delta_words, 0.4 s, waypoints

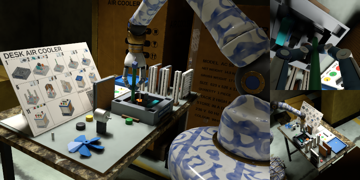R 13 309 964, 0 100 2, -86 -1 51, 8, tips 0 -13 145, 11 6 146, -10 5 146. Base. Camera 437, 2 32 95, 100 -6 0

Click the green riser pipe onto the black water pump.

R down 17 near 1 tipaway 0 close 2t500516491i477487484m524486483 B500500500
